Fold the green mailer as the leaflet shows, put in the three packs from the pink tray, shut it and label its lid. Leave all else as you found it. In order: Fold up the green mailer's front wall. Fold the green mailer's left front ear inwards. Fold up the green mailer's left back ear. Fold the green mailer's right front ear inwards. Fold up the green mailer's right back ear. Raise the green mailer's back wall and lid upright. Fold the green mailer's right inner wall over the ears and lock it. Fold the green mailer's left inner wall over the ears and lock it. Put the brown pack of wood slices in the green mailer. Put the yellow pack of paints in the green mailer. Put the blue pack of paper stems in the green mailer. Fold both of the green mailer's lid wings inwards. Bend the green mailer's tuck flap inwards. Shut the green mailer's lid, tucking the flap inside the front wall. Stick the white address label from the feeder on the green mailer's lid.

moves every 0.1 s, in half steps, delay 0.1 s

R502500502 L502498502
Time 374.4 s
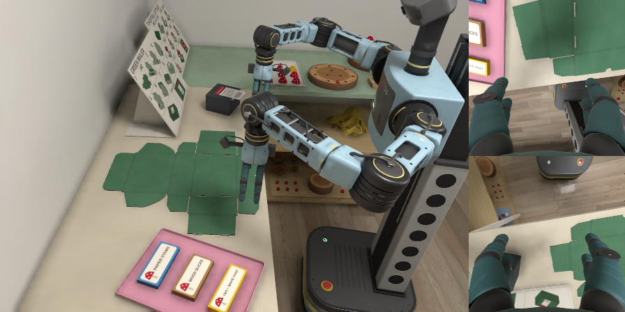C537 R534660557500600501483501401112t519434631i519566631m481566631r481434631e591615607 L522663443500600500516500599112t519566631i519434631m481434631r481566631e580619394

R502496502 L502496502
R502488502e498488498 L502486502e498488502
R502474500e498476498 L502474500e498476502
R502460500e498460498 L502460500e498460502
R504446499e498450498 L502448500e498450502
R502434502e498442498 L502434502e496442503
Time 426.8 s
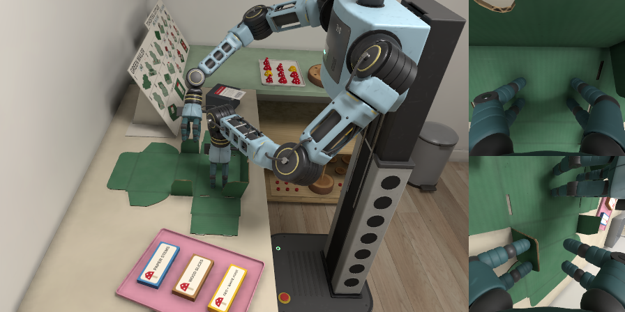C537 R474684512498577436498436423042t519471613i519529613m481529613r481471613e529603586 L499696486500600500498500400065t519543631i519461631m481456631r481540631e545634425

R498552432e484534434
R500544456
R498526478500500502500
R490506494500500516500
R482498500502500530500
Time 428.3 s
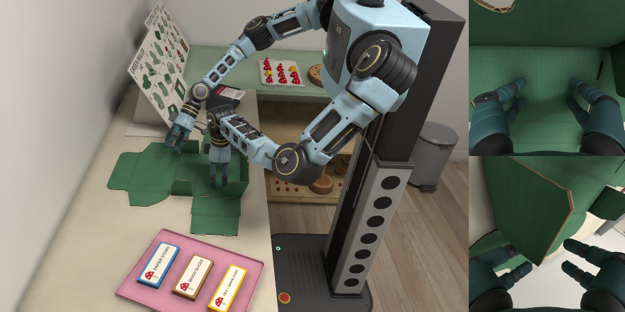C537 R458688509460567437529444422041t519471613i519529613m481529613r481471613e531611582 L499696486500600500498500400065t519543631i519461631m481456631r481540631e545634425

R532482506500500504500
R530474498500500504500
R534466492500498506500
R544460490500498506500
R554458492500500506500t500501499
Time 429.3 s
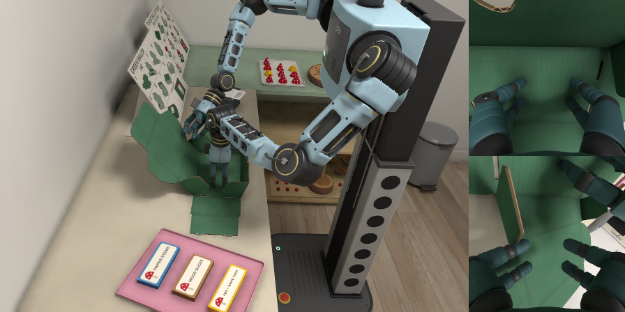C537 R476675511454562437536448423041t519472613i519529613m481529613r481471613e524582587 L499696486500600500498500400065t519543631i519461631m481456631r481540631e545634425

R570510496500502506500e510508516
R566516496500500506500e514522520
R558524496500500506500e518540522
R550528496t500498501e520546522
R534524496e516538516
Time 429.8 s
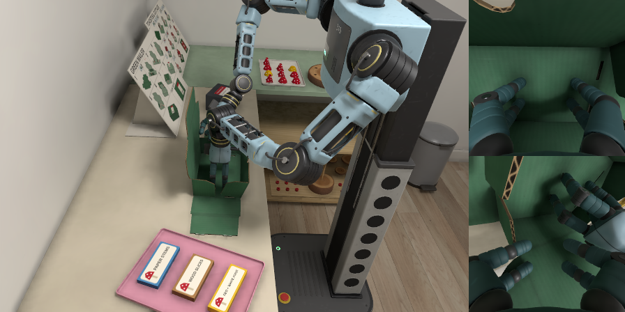C537 R489677511451560437538450422039t519474611i519529613m481529613r481472612e526582590 L499696486500600500498500400065t519543631i519461631m481456631r481540631e545634425

Rt500497502
Rt500495503
Rt500494503
R498506498498500500500
Rt500493503
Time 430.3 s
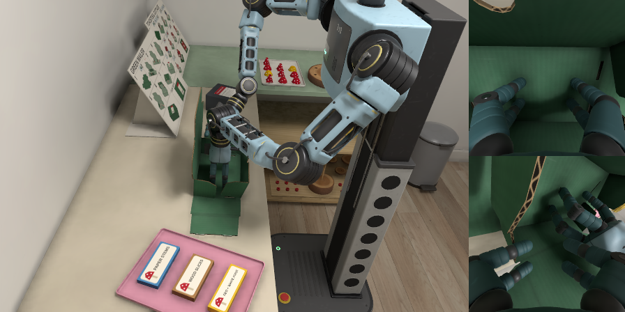C537 R492679510450560438538450422038t518474611i519529613m481529613r481471613e527586591 L499696486500600500498500400065t519543631i519461631m481456631r481540631e545634425

hold
Rt500492504 L502492496
L502452496500502500500t500495500i500501500m500503500r500496500
Rt500492504 L502408496t500488499i500512499m500512500r500486499
Rt500493503 L502374496t500480497i500526496m500525497r500473495
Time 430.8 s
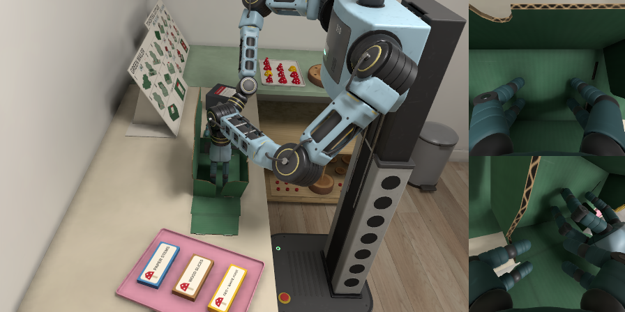C537 R492679511450561438538450422041t519472613i519529613m481529613r481471613e527585591 L500692485500600500498500400064t519541631i519460631m481457631r481540631e545634424

L502382468t500499500i500501500m500501500r500499500
L498404432t500497501i500502501m500505500r500499501
L495446396t500495500i500507500m500508499r500494500
L495486378500500498500t500499500i500500501m500501500r500500501
L497506398t500499500i500499500m500501500r500501500
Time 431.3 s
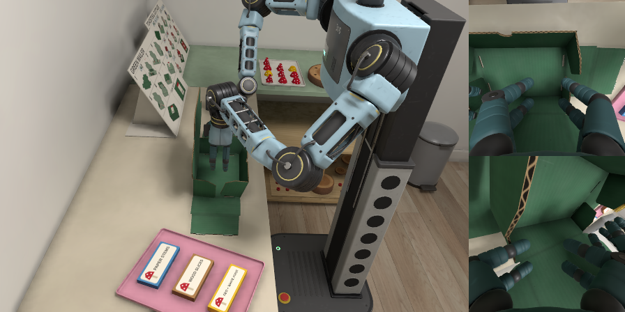C537 R492679511450560438538451422042t519471613i519529613m481529613r481471613e527585591 L499673475499600500497500400036t519527631i519475631m481473630r481525631e544630415

Rt500494502 L498510438m500498501
Lr500502500
hold
hold
hold
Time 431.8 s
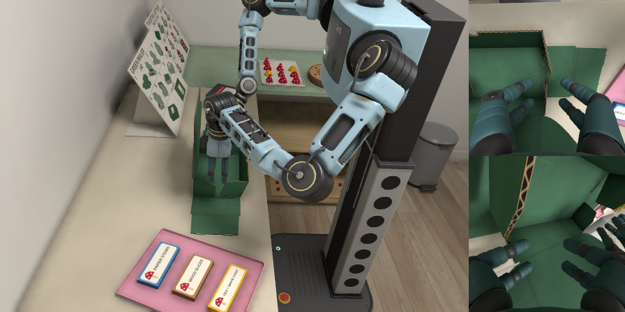C537 R492679511450561438538451422042t519471613i519529613m481529613r481471613e527585591 L499674464500600500497500400040t519528631i519472631m481472631r481528631e547629406

Rt500495501
hold
L498500500
hold
L498500500
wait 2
L500534502500498498500
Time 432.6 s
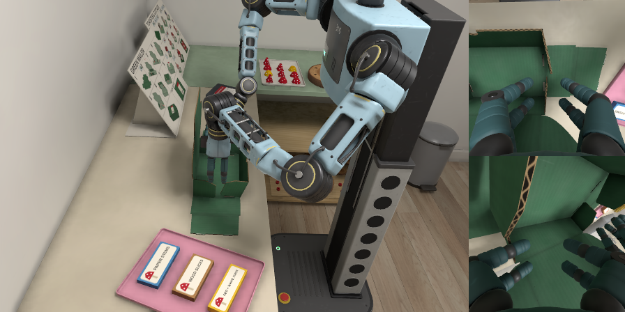C537 R492679511450561438538451422041t519471613i519529613m481529613r481471613e527585591 L498674464500600500497500400040t519528631i519472631m481472631r481528631e547628406

L500568502500498494500
L500596502500496492500
L502598500500496492500
L502572500
hold
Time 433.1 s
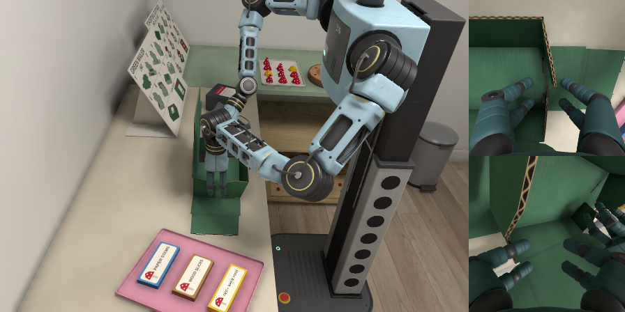C537 R492679511450561438538451422041t519471613i519529613m481529613r481471613e527585591 L498688464505600500499500400040t519528631i519472631m481472631r481528631e548631409

L500512500500500500500
Lt500495500i500505500m500505500r500495500
hold
Lm500505500
Lt500496500i500504500m500505500r500495500
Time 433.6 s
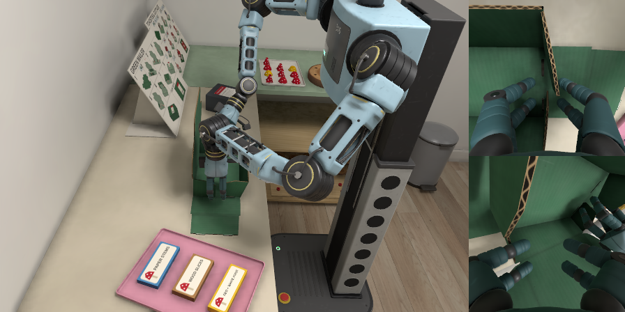C537 R492679511450560438538451422041t519471613i519529613m481529613r481471613e527585591 L499691464505600500499500400032t519524631i519476631m481475631r481524631e549631410

Lt500496500i500504500m500505500r500496500
Lt500496500i500504500m500505500r500496500
Lt500496500i500504500m500505500r500496500
Lt500496500i500504500m500505500r500496500
Lt500496500i500504500m500505500r500496500
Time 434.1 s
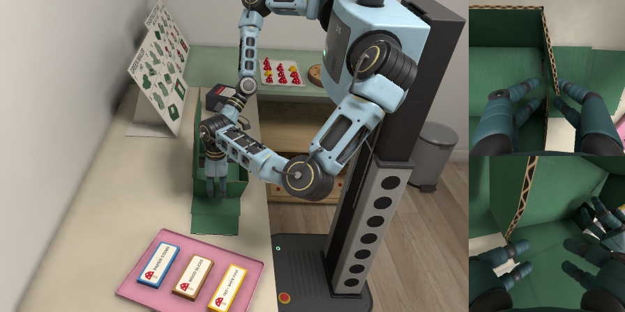C537 R492679511450561438538451422041t519471613i519529613m481529613r481471613e527585591 L498691464505600500499500400021t519518631i519481631m481482631r481518631e549631410

Lt500496500i500504500m500505500r500496500
Rt500494502 Lt500496500i500504500m500505500r500496500
Lt500496500i500504500m500505500r500496500
Lt500496500i500499500m500505500r500496500
Lt500495500m500505500r500496500
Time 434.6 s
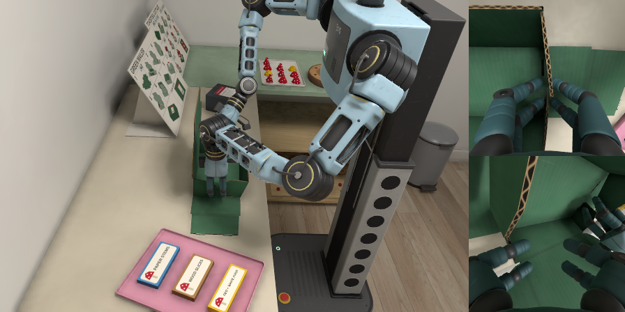C537 R492679511450561438538451422041t519471613i519529613m481529613r481471613e527585591 L498691464505600500499500400009t519512631i519487631m481489631r481513631e549631410

Lt500495500m500505500r500496500
Lt500495500m500502500r500501500
Lt500499500i500501500m500502499r500499500
Lt500493496i500513495m500514493r500487494
Lt500486492i500525488m500525485r500476487
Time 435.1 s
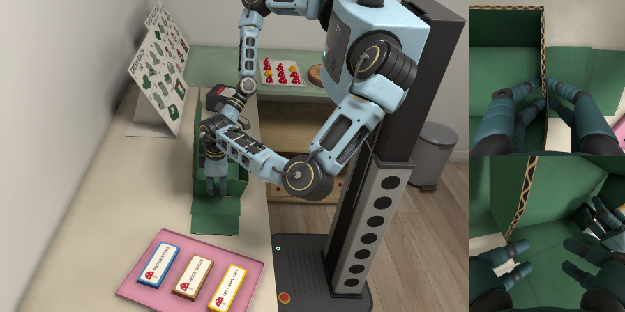C537 R492679511450560438538451422041t519471613i519529613m481529613r481471613e527585591 L498691465505600500499500400005t519506631i519485631m481492631r481510631e549631410

Lt500482489i500529483m500531479r500470481
Lt500484490i500525485m500531479
L500500502m500530479
hold
Lr500472481
hold
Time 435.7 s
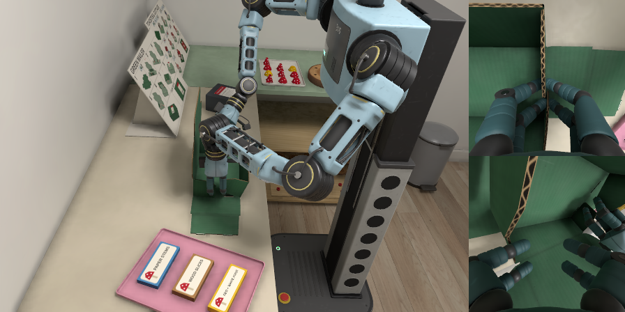C537 R492679511450561438538451422041t519471613i519529613m481529613r481471613e527585591 L499692465505600500499500400000t519503629i519491629m481494631r481507630e549632410

L500498504
hold
hold
hold
L502500504
hold
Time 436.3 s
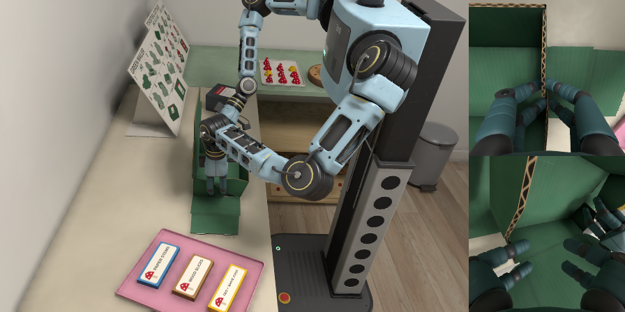C537 R492679511450561438538451422041t519471613i519529613m481529613r481471613e527585591 L498691465505600500500500400000t519503629i519491629m481494630r481507630e549632410

hold
L500500502
hold
L500500502500500502500
L500502504496500516500
L500504504490500530500
L502506504488498542500t500486492
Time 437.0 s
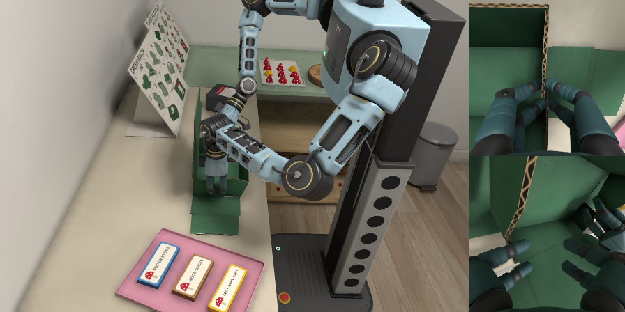C537 R492679511450561438538451422041t519471613i519529613m481529613r481471613e527585591 L498692465503600500499500400000t519503629i519490629m481495630r481507630e549632410

L502508504488498548500
L504510502490498550500
L504512502490498548500
L504518500494498538500
L504520500496500526500
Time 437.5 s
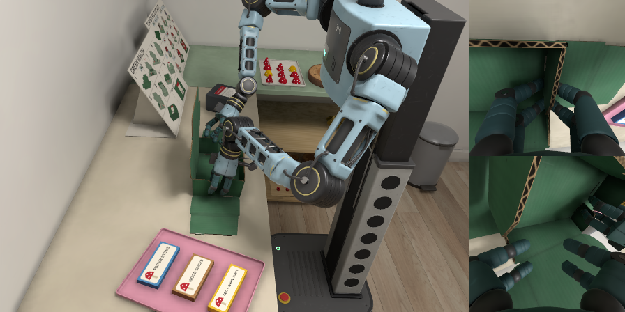C537 R492679511450561438538451422042t519471613i519529613m481529613r481471613e527586591 L498693466473596492502492400000t518504629i519491629m481495630r481507630e554633407

Rt500495502 L504518498
R496500498498500500500 L502516498
R488480502498496490500e510486516 Li500523487r500471480
R480462510498494478500t500496501e514464524 L502514496498500502500
R482462524498494466500 L502514496498500508500t501484490i500524486m500529480r500471481
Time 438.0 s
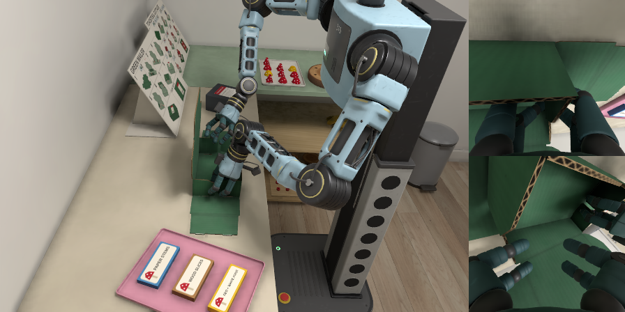C537 R492679511451561438537450422043t519469615i519529613m481529613r481471613e527585592 L498694467462592490503491400000t518504629i519492628m481495630r481508630e557634406

R496478536498496460500t500501498 L504512496498500514500
R506496546498498456500t500502498 L504512494500500514500
R508504550498500454500t500502498 L504512494
R508508552500500452500
R508508552500500454500e526516526 Le504502500
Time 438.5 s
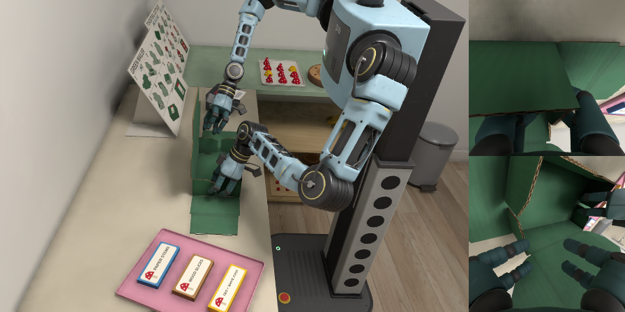C537 R491675518471571436524440423042t519471613i519529613m481529613r481471613e532580599 L498694467457590491504492400000t518505629i519492627m481495630r481508630e558634405

R508508550500500454500e526524524
R510510554500500456500e524532520
R512518566500500462500e532538524
R516528582500500474500e544544530
R522542598500500486500e554548534
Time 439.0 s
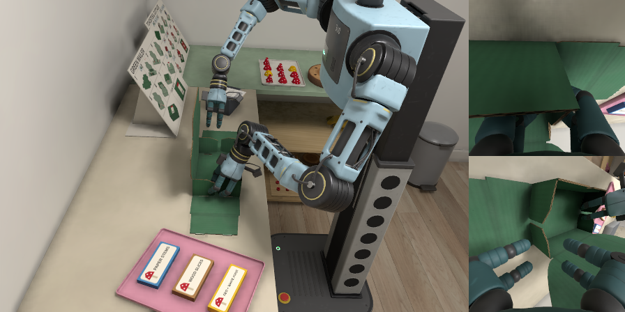C537 R493677530494576436504436423041t519471613i519529613m481529613r481471613e538584604 L498694467457590491504492400000t518505629i519492627m481495630r481508630e558635405

R523548612e556544532
R525552618
R523550612
R518538580
R510520542
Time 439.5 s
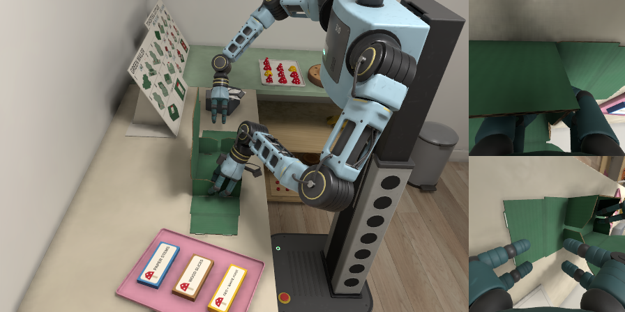C537 R497686552499576435500435424041t519471613i519529613m481529613r481471613e549592610 L498694467457590491504492400000t518505629i519492627m481495630r481508630e558634405

hold
hold
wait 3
R500498496
hold
hold
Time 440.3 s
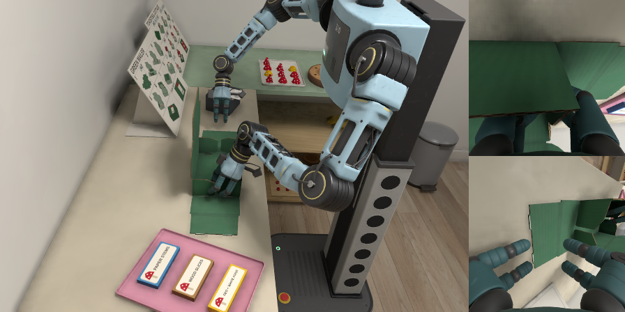C537 R499689558499576435500435424041t519471613i519529613m481529613r481471613e551593611 L498694467457590491504492400000t518505629i519492627m481495630r481508630e558634405

hold
L504512496498498512500
L504510496498498518500
hold
hold
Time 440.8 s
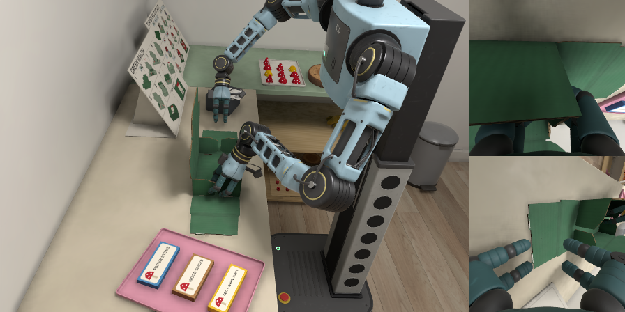C537 R498689557499576435500435424041t519471613i519529613m481529613r481471613e551593611 L498694467453588490505491400000t518505628i519493627m481495630r481508630e559635405

hold
hold
R500512492
R500524488
R498536484
R498538482
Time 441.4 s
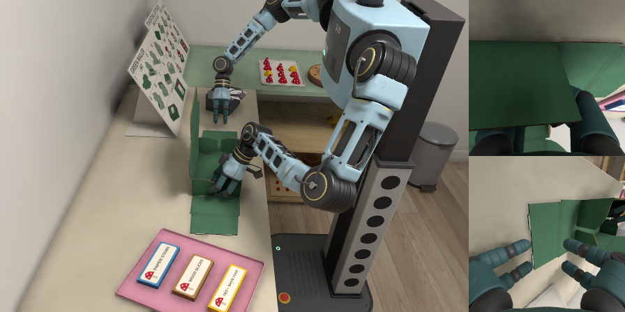C537 R498691557499576435500435424041t519471613i519529613m481529613r481471613e550594610 L498694467452587490505491400000t519505628i519493627m481495630r481508630e559635405

R500528480
R500514476
R500502472502500500500
R500500468
R502500474
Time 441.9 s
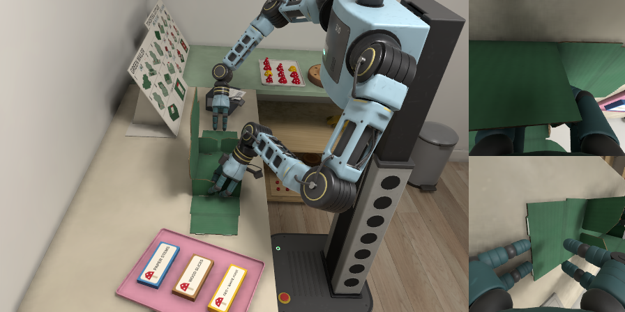C537 R498696553499577436500436423041t519472612i519529613m481529613r481472613e547598607 L498694467452587490505491400000t519505628i519493627m481495630r481508630e559635405

Rt500499501
R502496486 L502510498500500506500
R502494486
R502490486
R502488486
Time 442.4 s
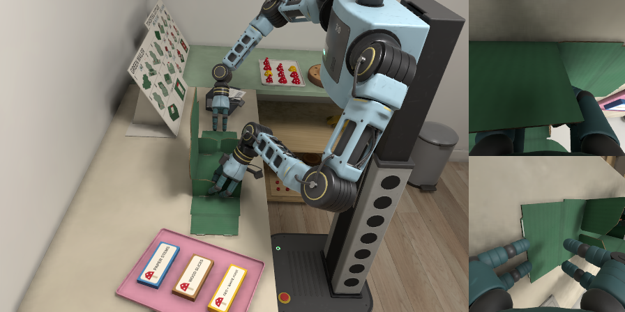C537 R498695551500577437500437423042t519470614i519529613m481529613r481470614e547597607 L498694467451587489505491401000t519506628i519493627m481495630r481508630e560635405

R502484486t500501499r500501499 Li500522488
R502484486r500502499
R502482486t500502499
R502482484r500502498
R502478482t500502498
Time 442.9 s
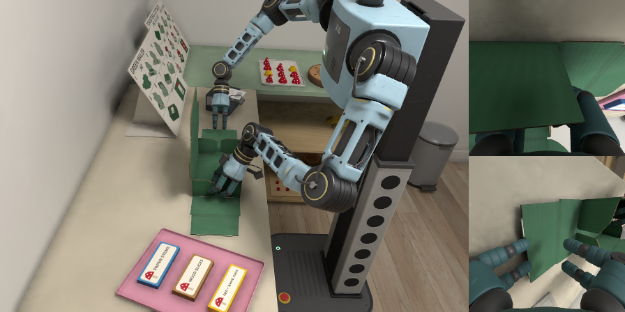C537 R498693551500577437500437423042t519470614i519529613m481529613r481470614e547596608 L498694466451586489505490401000t519506628i519493627m481495630r481508630e560635405

R502476480
R502472474
R502470470
R502466462496500500500
R502466456t500499501
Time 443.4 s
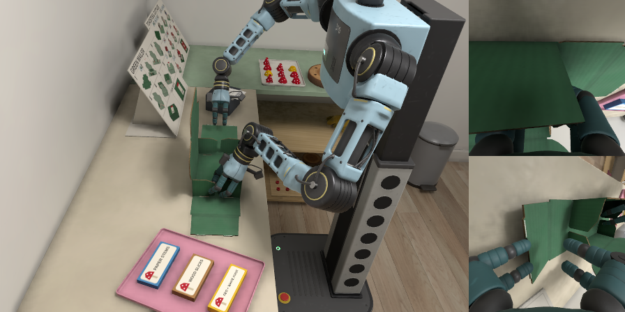C537 R498687549500578437500437422040t519473612i519529613m481529613r481473612e548593609 L498694466451586489505490401000t519506628i519493627m481495630r481508630e560635405

R502468450r500499501
R502474454t500498502r500498502
R502478484
R502486524t500497503
R502510558r500498502
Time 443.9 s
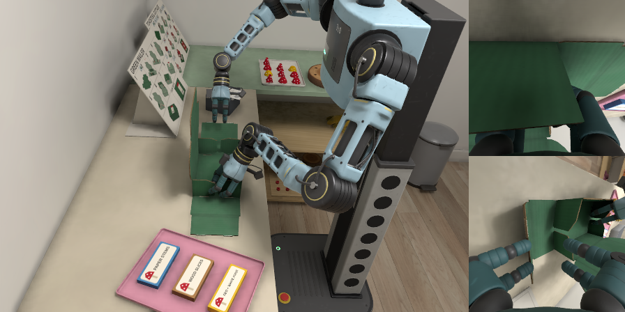C537 R498680542500577437500437423040t519473612i519529613m481529613r481473612e548590610 L498694466451586490505491401000t519506628i519493627m481495630r481508630e560635405

R502538574r500499501
R502572564t500501499
R502586544t500501499e484542480
R502570522r500500499
hold
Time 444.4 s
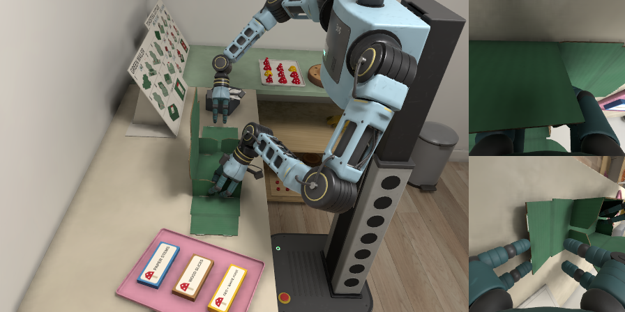C537 R498689554500576435500435424041t519471613i519529613m481529613r481471613e550595610 L498694466451586490505491401000t519506628i519493627m481495630r481508630e560635405

hold
hold
hold
hold
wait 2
R500500500
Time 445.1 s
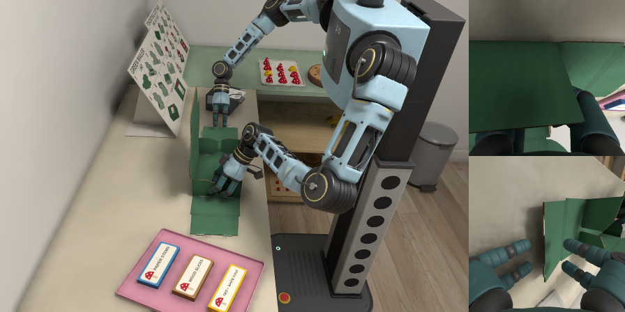C537 R498694555500576435500435424041t519471613i519529613m481529613r481472613e548597608 L498694466451586490505491401000t519506628i519493627m481495630r481508630e560635405

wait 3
R502504488
R504508474
R504508450
R502502436
R500492438
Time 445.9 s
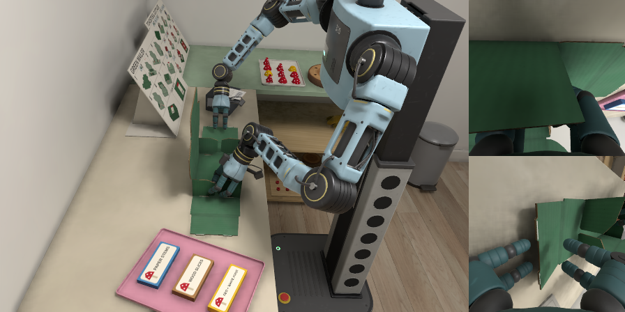C537 R498695550500576435500435424041t519471613i519529613m481529613r481472613e548598608 L498694466451586490505491401000t519506628i519493627m481495630r481508630e560635405

R500478450
R500452456
R500426452e492454508
R500410438504500500500
R500404422508500500500
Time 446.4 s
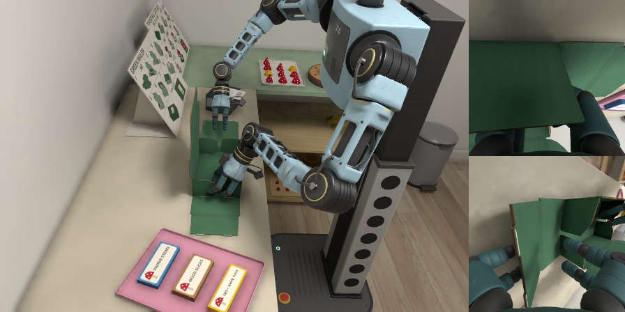C537 R498687540499577436500436423041t519471613i519529613m481529613r481472613e545595607 L498694466451586490505491401000t519506628i519493627m481495630r481508630e560635405

R500414402516500498500r500499500e456444478
R501426386522500498500e440448460
R501448372528500500500e418458430
R501462378528500500500r500499501e420472422
R502458440520500500500
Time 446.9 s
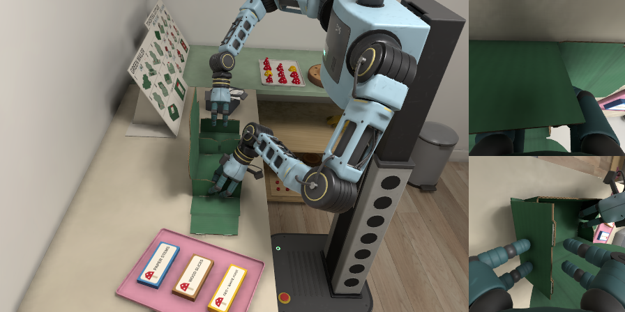C537 R498672519500585447500447415041t519471613i519529613m481529613r481471613e536583602 L498694466450586490505491401000t519506628i519493627m481495630r481508630e560635405

R502446516
R502450584496500500500
R501470618484500500500r500501499
R501500634478500500500
R501522640476500500500
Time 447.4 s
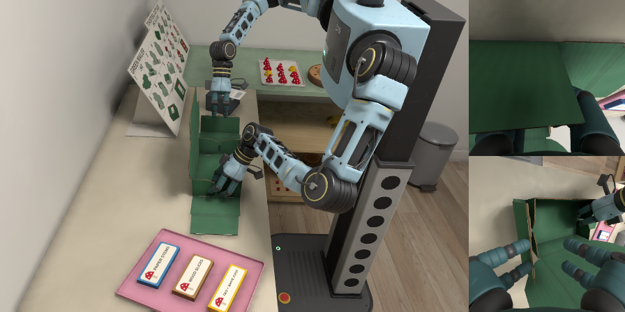C537 R498664526499586449500449414041t519471613i519529613m481529613r481471613e539579605 L498694466450586490505491401000t519506628i519493627m481495630r481508630e560635405

R501544638476500500500
R501556628476500500500
R502546590e530522512
R502526548e510508504
R500508516498500502500
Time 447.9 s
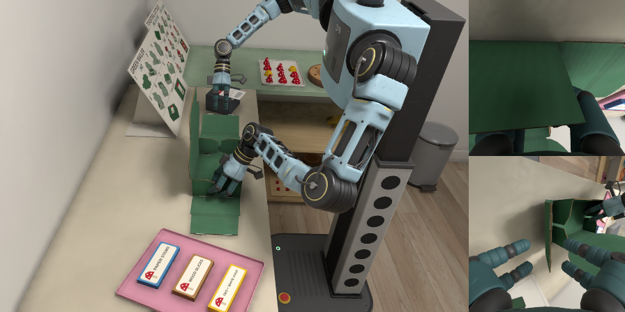C537 R498672551500577436500436423041t519471613i519529613m481529613r481471613e555586614 L498694467450586490505491401000t519506628i519493627m481495630r481508630e560635405

hold
hold
hold
hold
R502538514494500500500
R502574528486500500500
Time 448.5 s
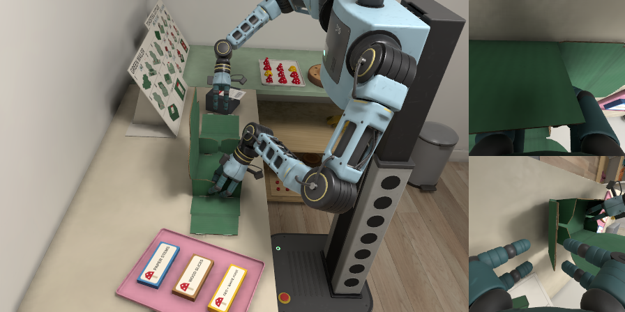C537 R498672552499576435500435424041t519471613i519529613m481529613r481471613e555586614 L498694467450586490505491401000t519506628i519493627m481495630r481508630e560635405

R504596518482500500500
R502588490484502500500r500501500
R502554448t500503499i500496499m500496499r500504499
R500520416t500502498i500498497m500498497r500502498
R501490396t500504499i500494498m500494498r500506498
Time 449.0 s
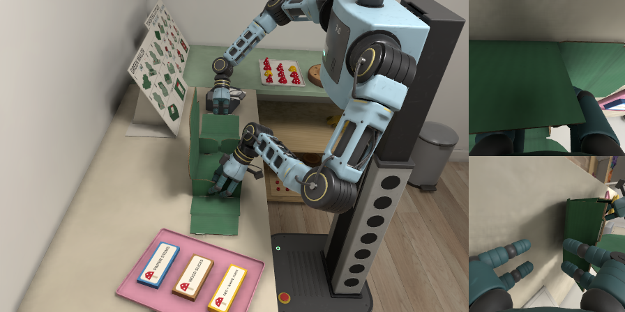C537 R498688551500569428499428431038t519473612i519527613m481527613r481473612e551596610 L498694467450586490505491401000t519506628i519493627m481495630r481508630e560635405

R501476390t500507497i500489495m500489495r500511495
R501472390t500509495i500486493m500486493r500514493
R501474396t500506495i500491493m500491493r500509494
R500482410t500495501i500508502m500508502r500492502
R500492424504500500500t500494502i500512503m500511503r500490503
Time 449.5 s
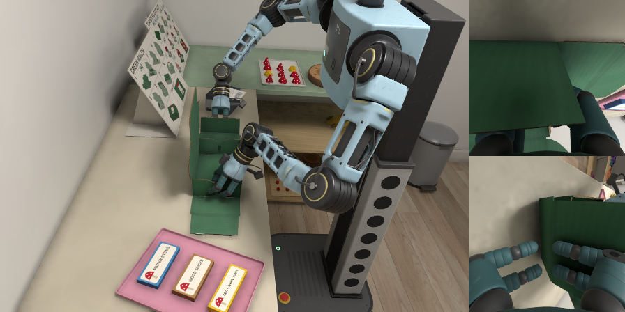C537 R498684529499570428499428430017t519482607i519515605m481515605r481486606e545597606 L498694467450586490505491401000t519506628i519493627m481495630r481508630e560635405

R500502440508500500500t500494502i500514504m500511504r500490503
R500510450510500500500i500511503m500507503
R502516458516498500500m500505502
R504522464522498500500
R502530474532500500500i500508503m500504502
